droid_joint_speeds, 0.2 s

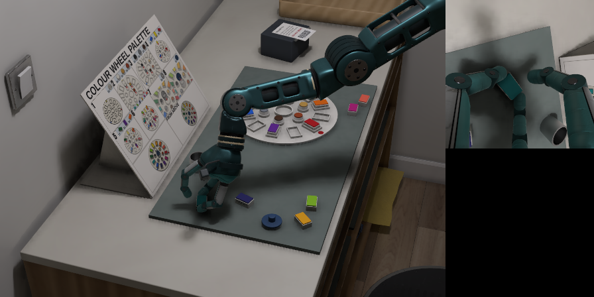R joints -31 53 29 33 -69 55, 619 368 36, 50 16 -85, 67 -70 27, 36, tips 0 -29 152, 18 10 149, -24 14 152. Torso joints 715. Base. Camera 104 1583 1121, 28 -76 -58, -94 -33 -3

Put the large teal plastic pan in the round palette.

[0.00, -0.07, 0.26, -0.04, -0.16, 0.11, 0.87, 0.000, 0.006, -0.003, 0.000, 0.000, 0.000, 0.000, 0.000, 0.000, 0.000, 0.000, 0.000, 0.00]
